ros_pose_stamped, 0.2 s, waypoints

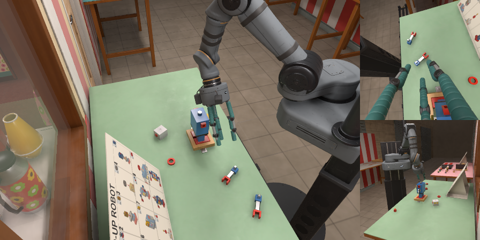R 265 288 141, -53 23 -82, 4 97 24, 54. Base. Camera -81 849 881, 51 -49 -71, -72 -70 -3
pose: {position: {x: 0.2651, y: 0.2881, z: 0.1406}, orientation: {x: 0.013, y: -0.953, z: -0.123, w: 0.276}}
gripper: {position: 0.0537}
base: {forward: 0.0000, left: 0.0000, turn_left: 0.000}

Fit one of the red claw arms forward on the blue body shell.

pose: {position: {x: 0.2523, y: 0.3077, z: 0.1394}, orientation: {x: 0.096, y: -0.957, z: -0.029, w: 0.272}}
base: {forward: 0.0001, left: -0.0001, turn_left: 0.000}
